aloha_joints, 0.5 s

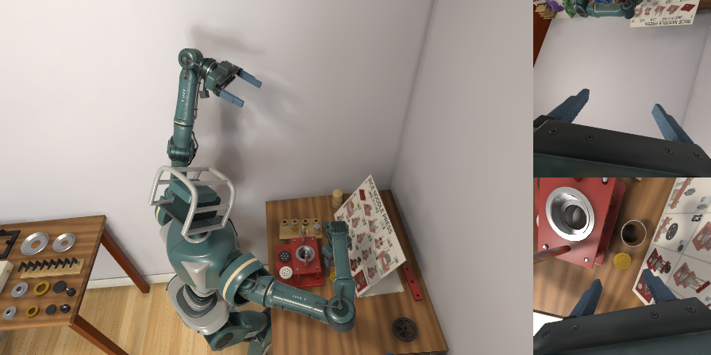R joints 103 69 -101 115 -85 89 -38, 403 -310 932, 1 0 -100, 99 -12 1, 72. L joints 165 -12 128 24 113 106 155, 346 18 1596, 33 -86 -39, 91 40 -10, 110. Torso joints 342. Base. Camera -181 -744 2212, 39 55 -73, 74 -66 -10
[2.884, -0.218, 2.236, 0.426, 1.969, 1.849, 2.702, 1.00, 1.798, 1.201, -1.760, 2.007, -1.491, 1.551, -0.656, 0.66, 0.342, 0.000, 0.000, 0.000]

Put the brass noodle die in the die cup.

[2.881, -0.213, 2.236, 0.414, 1.969, 1.847, 2.708, 1.00, 1.673, 1.211, -1.870, 1.994, -1.623, 1.369, -0.873, 0.66, 0.341, 0.000, 0.000, 0.000]
